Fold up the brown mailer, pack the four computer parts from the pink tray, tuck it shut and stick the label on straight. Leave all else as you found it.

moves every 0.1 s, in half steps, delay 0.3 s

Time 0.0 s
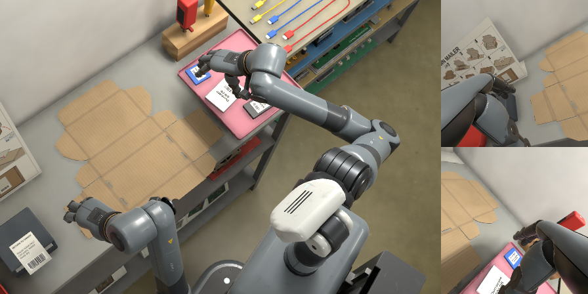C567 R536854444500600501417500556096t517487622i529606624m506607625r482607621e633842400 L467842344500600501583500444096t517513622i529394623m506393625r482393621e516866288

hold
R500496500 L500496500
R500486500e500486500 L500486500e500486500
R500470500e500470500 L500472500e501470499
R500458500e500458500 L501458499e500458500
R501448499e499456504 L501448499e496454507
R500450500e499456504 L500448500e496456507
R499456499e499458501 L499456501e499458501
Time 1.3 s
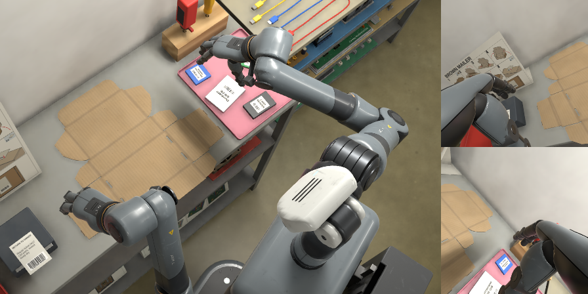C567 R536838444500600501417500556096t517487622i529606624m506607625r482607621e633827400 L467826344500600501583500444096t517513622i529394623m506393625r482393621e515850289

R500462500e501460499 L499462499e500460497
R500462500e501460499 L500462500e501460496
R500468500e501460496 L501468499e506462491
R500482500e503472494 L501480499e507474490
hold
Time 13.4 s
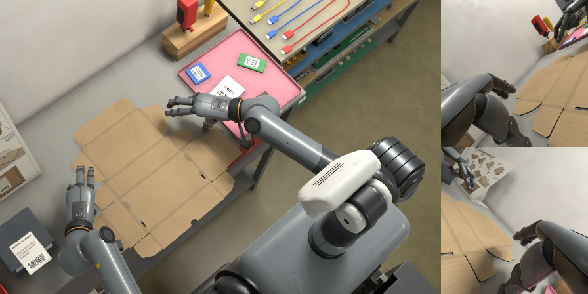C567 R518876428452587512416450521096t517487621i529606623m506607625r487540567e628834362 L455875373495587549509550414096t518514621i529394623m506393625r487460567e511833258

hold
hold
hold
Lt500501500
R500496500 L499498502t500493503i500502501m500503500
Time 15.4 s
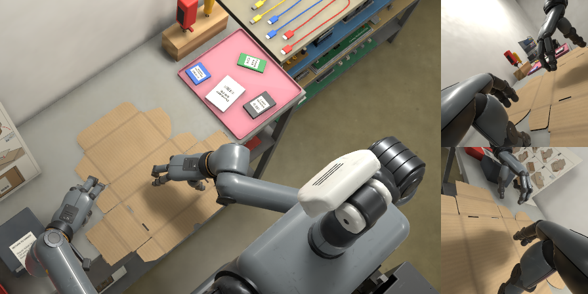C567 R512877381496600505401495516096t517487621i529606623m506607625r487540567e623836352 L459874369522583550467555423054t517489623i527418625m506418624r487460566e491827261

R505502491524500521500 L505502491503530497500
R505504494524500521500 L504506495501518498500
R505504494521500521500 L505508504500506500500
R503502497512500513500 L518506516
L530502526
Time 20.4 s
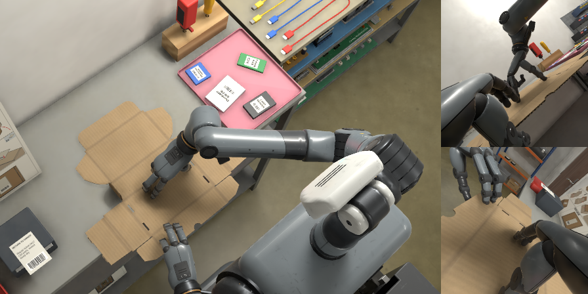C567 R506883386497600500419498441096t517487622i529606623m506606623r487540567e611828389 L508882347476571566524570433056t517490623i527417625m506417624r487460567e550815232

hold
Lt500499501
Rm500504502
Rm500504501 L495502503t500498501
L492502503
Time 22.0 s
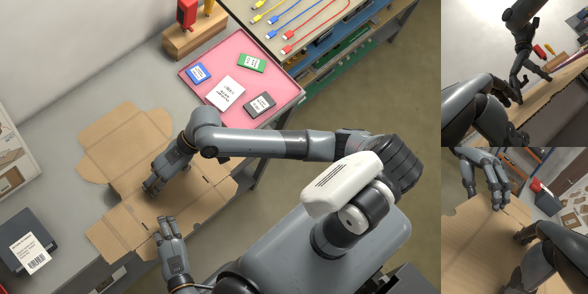C567 R506883386497600500419498441096t517487622i529606623m506607625r487540567e611828389 L505882351475568569523573436055t516489623i527417625m506417624r487460567e551818236

L496476505t501508501i501492500m500492500e523490507
L495452509497502497500t501515500i501487500m500487500e515484489
L489442519488500495500t501518499i502484500m500483500e505486483
L478444531481498494500t501518497i502484499m500483500
L469454542477496490500t500513495
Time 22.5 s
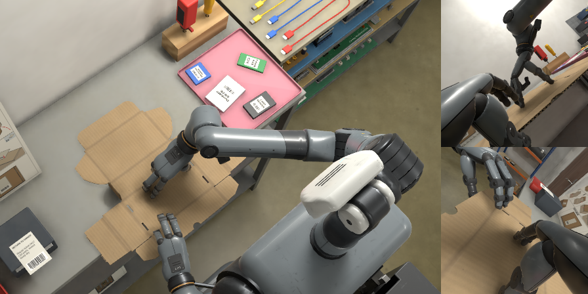C567 R506883386497600500419498441096t517487622i529606623m506607625r487540567e611828389 L505879351475569568523573435067t517496624i527412625m506412625r487460567e559817241

L464464551475496489500
Rt501500500 L460476555477494493500t499496501
L457490555480494493500t499489505e447544533
R504524498 L458500551484492494500t499486507e452542540
Rt500501500 L463510545488492495500t500484508
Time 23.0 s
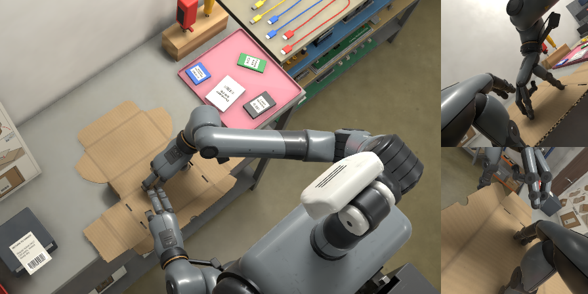C567 R506882387497600501419498442096t517487622i529606623m506608625r487540567e611828389 L499867359479582553530557424096t518529613i529394623m506393625r487460567e555818239

Rm500501501 L469520539493494496500t501485507e473530543
L472524534494494498500t501486506e472524534
Rm500500501 L478528528496494499500t502485506e473518527
Rt500500499 L482528524497496497500t503485506e476514521
L487530518497498497500t503485505e480510514
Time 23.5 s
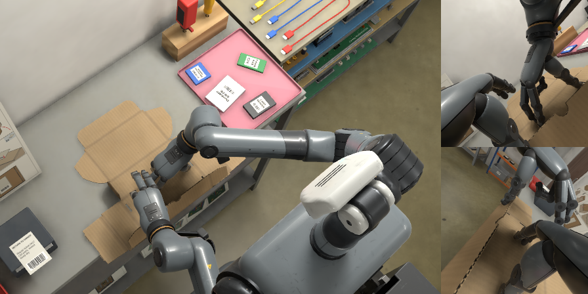C567 R506883387497600501419498442096t517487622i529606623m506609624r487540567e611828389 L491868370481589541538546420096t515519619i529394623m506393625r487460567e544828248

Rt500498499m500499501 L489534512498500499500t503482506e485508511
R503522497501498490500t500499500 L491532511t504480506e498504509
Rt500500501m500498501 Lt505479506
L489528509t506478506
Rm500497501 Lt506477506
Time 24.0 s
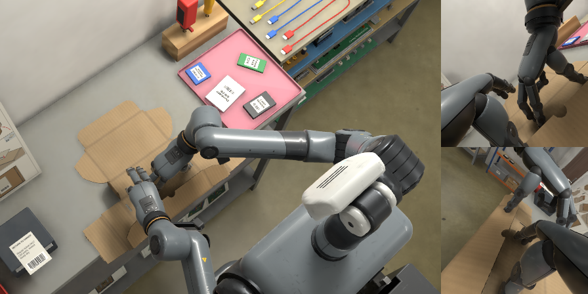C567 R506883387497600501419498442096t517487621i529606623m506609624r487540567e611828389 L489871373482591536541540418096t514519619i529394623m506393625r487460567e535831252

Rm500497502 Lt506477506
Rm500496502 Lt507477506
Rt500502501 Lt507476506
Rm500496502 L489522509
L497500497513498506500t508474507e535492491
Rm500495502 L505478483519496509500e551480473
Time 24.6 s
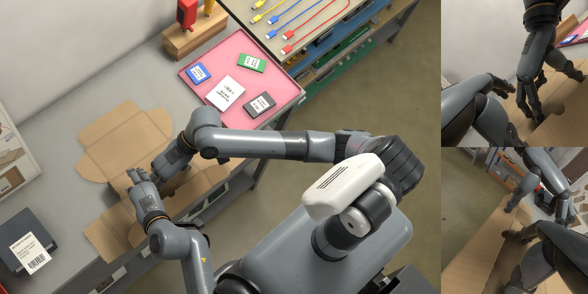C567 R506883387497600501419498442096t517486621i529606623m506609624r487540567e611828389 L489871372483592534541539417096t515517620i529394623m506393625r487460567e533832252

Rt500502500 L512476465t506478505
L515492444t502487502
L504512435t499497500
R503522497m500494503 L490526435t498504499
Rt500502501 L487522460t496509498
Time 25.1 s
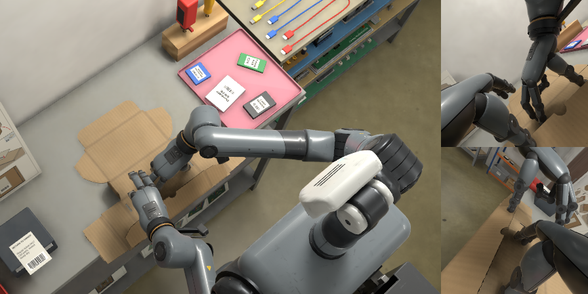C567 R505883387497600500419498441096t517486622i529606623m506608624r487540567e611828389 L490868369479590539541544420090t522500626i529394623m506393625r487460567e538828246

L492512485t496511498
Rm500495502 Lt496512497
Lt497511497
Rt500501500 Lt498508498
hold
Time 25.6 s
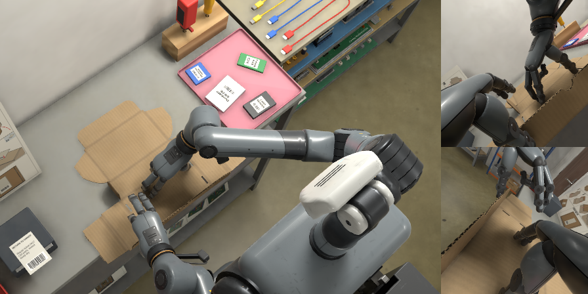C567 R505883386497600500419497441096t517488622i529606623m506607625r487540567e611828389 L491870355478588541541547422091t520501625i529394623m506393625r487460567e545821237

R507522501 L500504503t500502499
L500504503
Rt499500500
hold
hold
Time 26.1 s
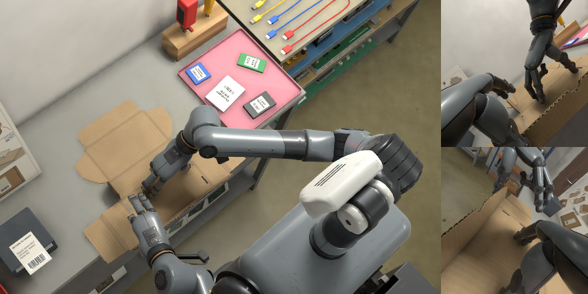C567 R505883386497600500419497441096t517488622i529606623m506607625r487540567e611828389 L491870355478588541541547422096t517513622i529394623m506393625r487460567e545821238

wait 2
Rt500501500
hold
Lt500499500
Rt501501500
Rt501503500m500495501
Rt501504501 Lt500500499
R506522500t501504501 Lt500502499
Rm500494502 Lt500503498
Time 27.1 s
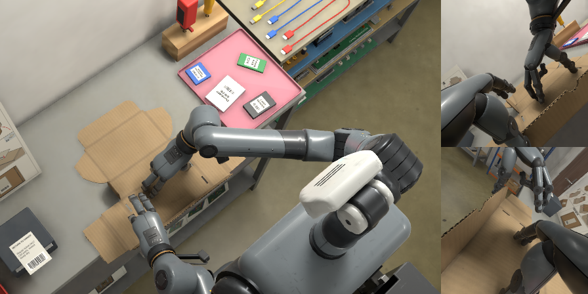C567 R505883386497600500419497441096t517488622i529606623m506607625r487540567e611828389 L491870355478588541541547422096t517513621i529394623m506393625r487460567e546821238

Lt500504499
Lt500501501
Lt500497502
Rm500493503
Lt500498501
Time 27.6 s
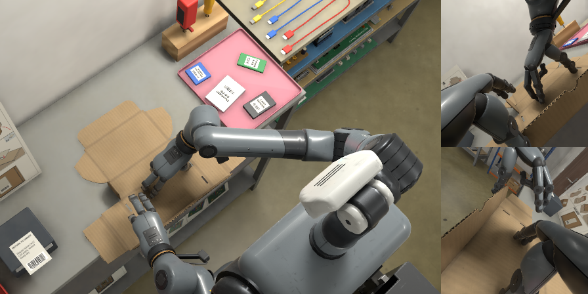C567 R505883387497600500419498441096t517490622i529606623m506608624r487540567e611828389 L491870355478588541541547422096t517517619i529394623m506393625r487460567e546821238

hold
hold
hold
hold
hold
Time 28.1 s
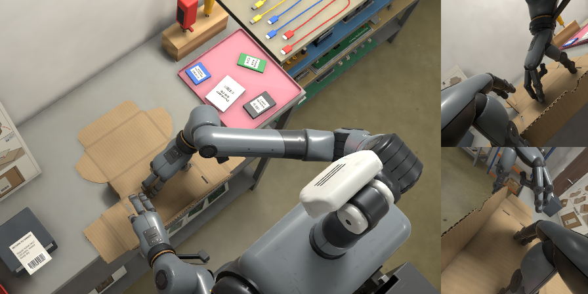C567 R505883386497600500419498441096t517490622i529606623m506608624r487540567e611828389 L491870355478588541541547422096t517513622i529394623m506393625r487460567e546821238

hold
Rm500493503
Rt500503501
hold
Rm500493502
hold
hold
hold
Rt500502500
hold
Rm500493501
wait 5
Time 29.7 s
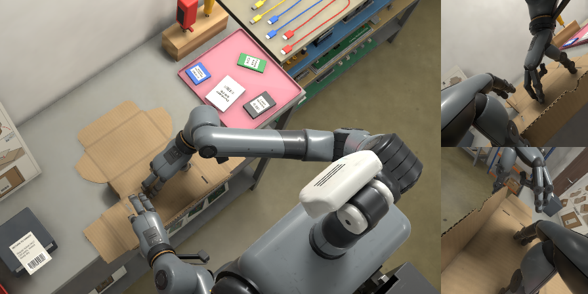C567 R505883386498600500419498441096t517491622i529606623m506607624r487540567e611828389 L491870355478588541541547422096t517513622i529394623m506393625r487460567e546821238

Rm500493503
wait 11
Rm500492502
hold
hold
hold
L525492508509512502500
L544482517516522506500
L530478532513518506500
L504478546506510502500
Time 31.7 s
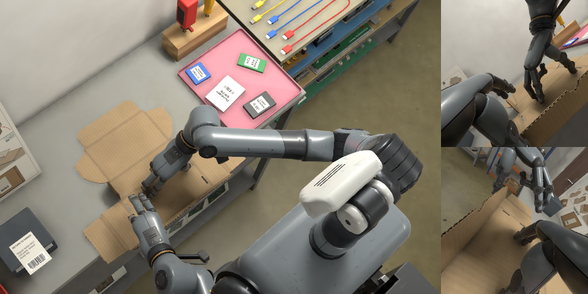C567 R505883386497600500419498441096t517490622i529606623m506607624r487540567e611828389 L491870356478588542540548422096t517513622i529394623m506393625r487460567e546821238

L482484551497502497500
L466494548490496496500
L465504543488494495500t500497501
Rm500493503 L467510538490494496500
L472516532493494496500t500494502
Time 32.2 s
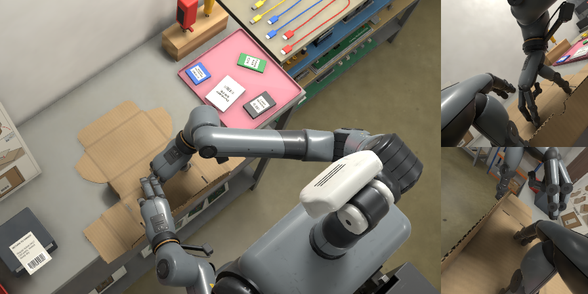C567 R505883386497600500419498441096t517491622i529606623m506607624r487540567e611828389 L495865366481585549531553421096t517516621i529394623m506393625r487460567e539824239

L476522527494494498500t500493502
Rm500493502 L482526521496494499500t500492503
L485530517496496499500t500490503
L489536512496498499500t500488504e500508516
L491542508t500485505e506506511
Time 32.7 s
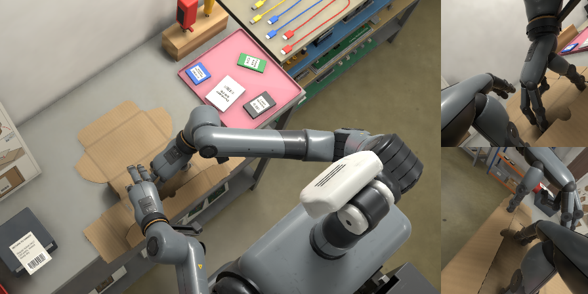C567 R505883386497600500419498441096t517491622i529606623m506607625r487540567e611828389 L489868373482589541537545419096t517519620i529394623m506393625r487460567e528830248

L490538505t501485505
Lt502484505
Lt503484505
Rt501501501 Lt504484505
Lt504484505
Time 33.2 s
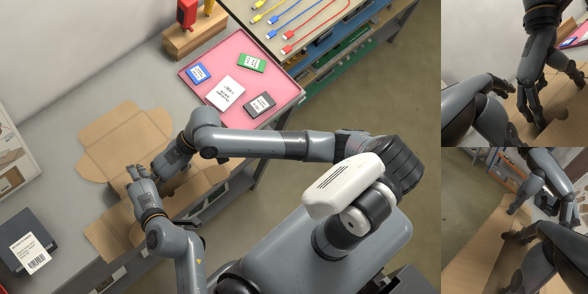C567 R505883386497600501419498442096t517491622i529606623m506607625r487540567e611828389 L489871374483592536539540417096t515518620i529394623m506393625r487460567e524832250

Rm500492501 Lt505484505
Rt502501500 Lt505484505
Lt505484505
Lt505484505
L486532509510498504500t505483505
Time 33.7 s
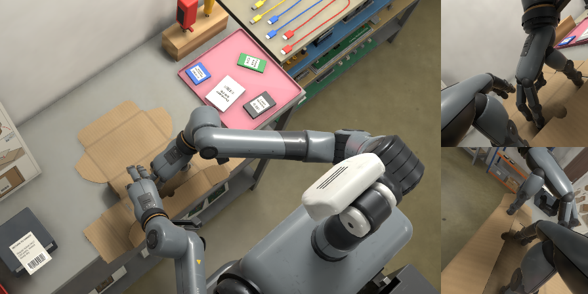C567 R505883386497600501419498442096t517492623i529606623m506607625r487540567e611828389 L489871374484592534539538416096t515515621i529394623m506393625r487460567e523832250

Lt506483505
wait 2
Rm500492503
Lt507483505
hold
Lt507482505
hold
Lt507482505
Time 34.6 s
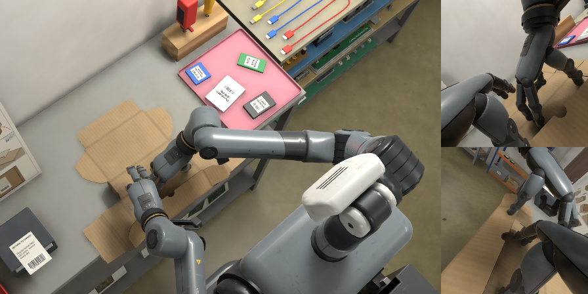C567 R505883386497600501419498442096t518492622i529606623m506607624r487540567e611828389 L489871374484593534539538416096t516514621i529394623m506393625r487460567e522832250

hold
Lt508482505
Rm500493502
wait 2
Lt508481504
hold
Rt500501500
L487530512
hold
R504524501
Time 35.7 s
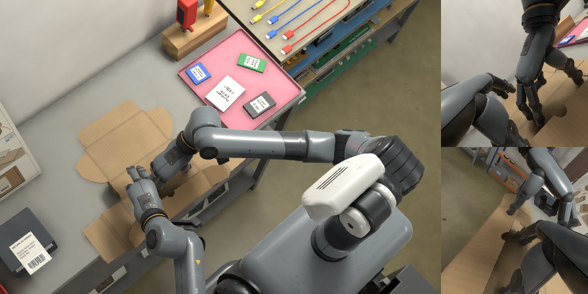C567 R505883386497600501419498442096t518492622i529606623m506607625r487540567e611828389 L489871373484593534538537416096t517514622i529394623m506393625r487460567e522832250

Rm500493501 Lt508481505
hold
hold
L495504496516496506500t507481505
L504482480522494508500
Rt500502501 L512480462
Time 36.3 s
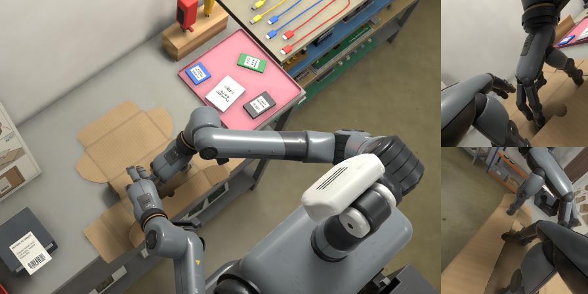C567 R505883386497600501419498442096t518491622i529606623m506607624r487540567e611828389 L489871373484593534538537416096t517514622i529394623m506393625r487460567e522832250

Rm500494503 L515490444t502491501
Rt499502501m500494503 L501510432t499499500
L487524436t497505499
R504524501 L487522460t496509498
Rt499501500m500494502 Lt495510497
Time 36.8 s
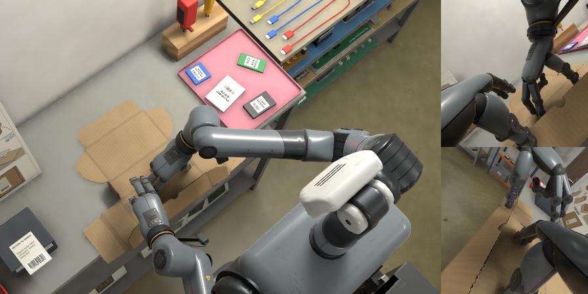C567 R505883386498600500419499441096t518492622i529606623m506607624r487540567e611828389 L491867363480589541539546420086t524495626i529394623m506393625r487460567e535827242

Rt499501500 Lt496511497
Rm500495502 Lt497509497
Rt498501500
Rm500496502 Lt499503499
hold
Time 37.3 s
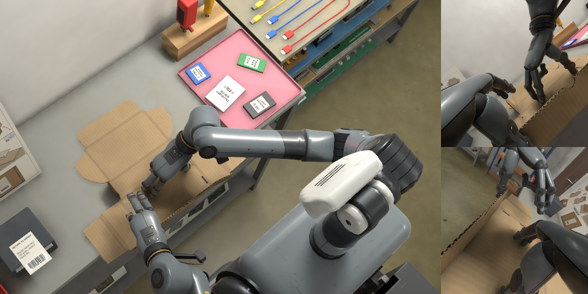C567 R505883386497600500419498441096t518492622i529606623m506606625r487540567e611828389 L490870356479588542539547421096t518509623i529394623m506393625r487460567e540822236

hold
R507524501
hold
Rt499500500m500497502
hold
R506524502
Rt499501500
hold
hold
Rt499500500m500497501
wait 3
Rm500498502
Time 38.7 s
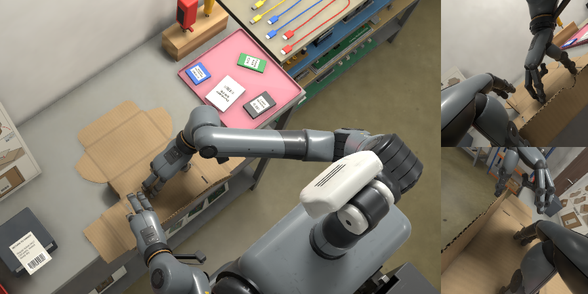C567 R505883386497600500419498441096t517492622i529606623m506607625r487540567e611828389 L490870356479588542539547421096t517513622i529394623m506393625r487460567e540822236

Rt500500499
hold
hold
hold
Rt500500501
hold
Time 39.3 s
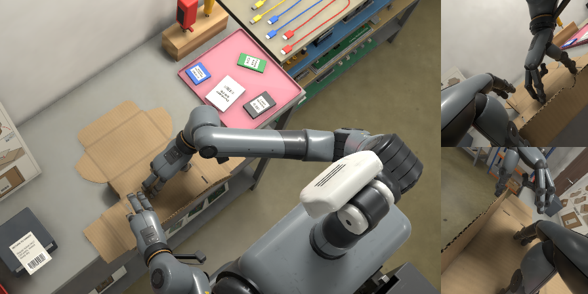C567 R505883386497600500419498441096t517492621i529606623m506607624r487540567e611828389 L490870356479588542539547421096t517513622i529394623m506393625r487460567e540822236

hold
hold
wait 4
L481510486504498501500
Rm500498501 L464514474506496502500
L457508494
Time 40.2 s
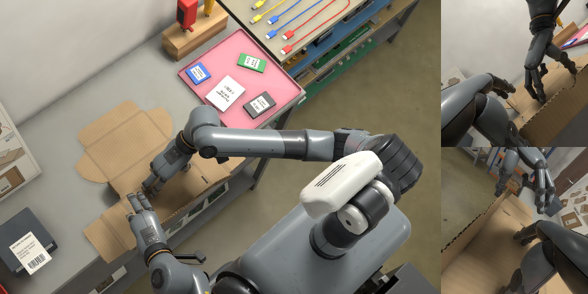C567 R505883386497600500419498441096t517492622i529606623m506607625r487540567e611828389 L490870356479588542539547421096t517513622i529394623m506393625r487460567e540822236

L456500526
L462502546497500497500
L475504555493498496500
L493504560490494496500t499497501
L511502557490492496500e482526548
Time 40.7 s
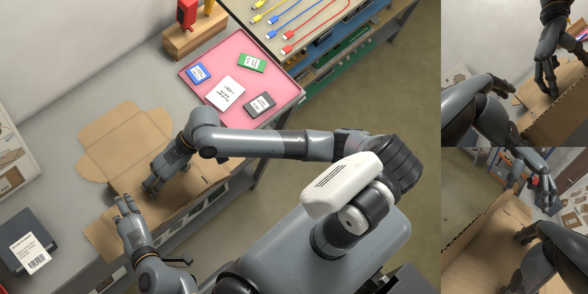C567 R505883386498600500419498441096t517492622i529606623m506607624r487540567e611828389 L481872356478587544540549423096t517515621i529394623m506393625r487460567e538823237

Rm500499502 L529498546490492494500
L540498533490492494500t501497501
L546500517490494494500t502498501
L543504503491498495500
L534506495494500498500t502500500
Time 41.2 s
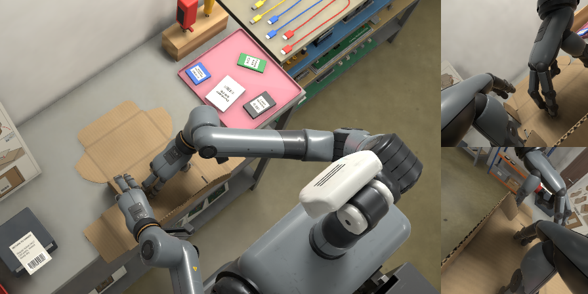C567 R505883386498600500419498441096t518492622i529606623m506607624r487540567e611828389 L483872369480592535546540421096t515513622i529394623m506393625r487460567e528830247

L522506496
L499494504498500499500t502502499
L473482516t501503499
L447480518500502500500
L432486507500504500500t500502499
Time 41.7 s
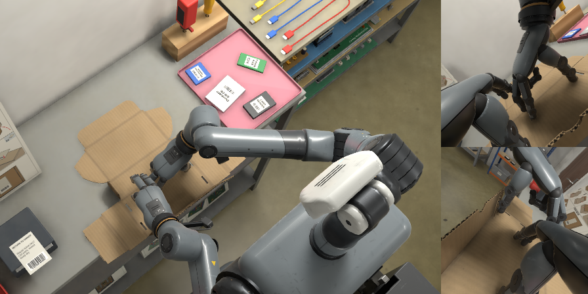C567 R505883386497600500419498441096t517492623i529606623m506607625r487540567e611828389 L493872369482594529549535420096t517510623i529393623m506393625r487460567e535830249

L427490486498508499500t499501500
L431490469498510499500
L457494476500508500500
hold
L496502502
